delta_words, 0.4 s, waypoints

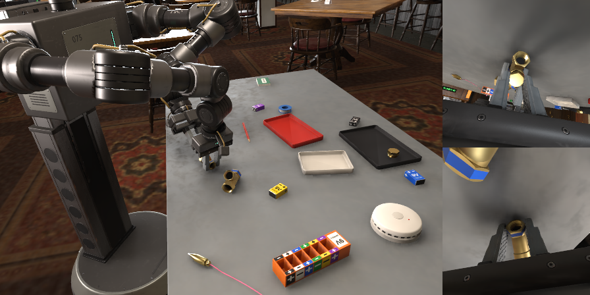R -76 531 801, -14 96 22, -83 1 -55, 28. L -105 495 843, 39 71 -58, 79 6 61, 21. Base. Camera 547, -4 51 86, 100 9 0

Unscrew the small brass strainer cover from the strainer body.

R right 0 tipaway 0 close 28 L right 0 tipnear 22 ccw 39 tipleft 32 close 21 B500500500
